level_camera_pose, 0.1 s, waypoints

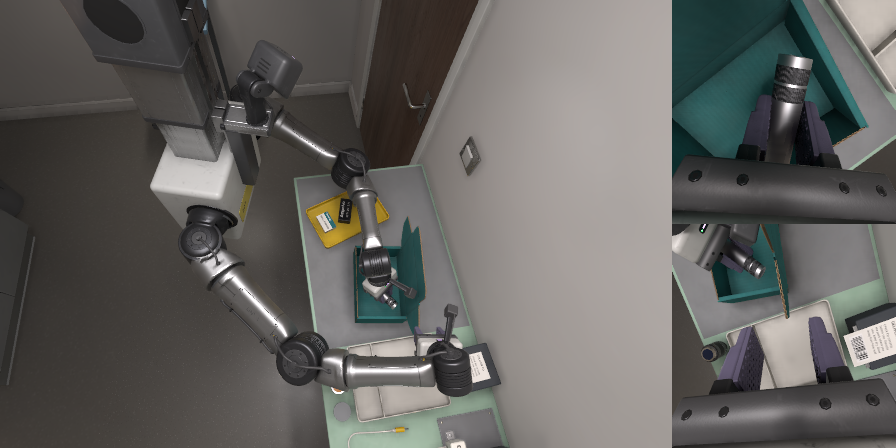R 285 940 128, 1 86 52, 100 -1 -1, 45. L 206 1105 274, 25 93 -25, -70 0 -72, 26. Base. Camera 1220, 5 91 41, 100 -6 0
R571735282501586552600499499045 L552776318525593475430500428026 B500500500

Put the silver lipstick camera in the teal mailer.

L552779318525593475430500429019
